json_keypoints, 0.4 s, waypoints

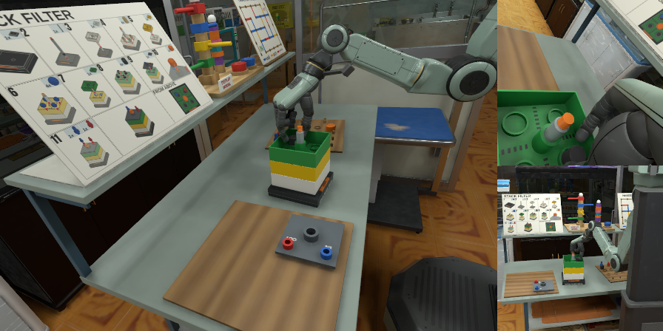R 610 257 164, 0 0 -100, 69 72 0, 17, tips 20 31 149, 20 82 150, 9 52 84, -13 48 77. Base. Camera 316 914 494, 50 -70 -50, -85 -52 -12
{"arm": {"points": [610.4, 257.0, 283.6, 597.1, 243.8, 163.6, 622.8, 270.5, 163.5], "thumb": [19.6, 30.8, 148.7], "index": [19.9, 81.8, 150.2], "middle": [8.5, 52.1, 84.5], "ring": [-13.4, 48.5, 76.7]}, "base": [0.0, 0.0, 0.000]}

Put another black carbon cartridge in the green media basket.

{"arm": {"points": [615.4, 248.6, 316.8, 602.9, 232.9, 196.8, 630.5, 262.1, 196.9], "thumb": [19.6, 29.3, 148.7], "index": [19.9, 83.4, 150.2], "middle": [7.8, 52.5, 88.3], "ring": [-13.4, 48.3, 79.5]}}
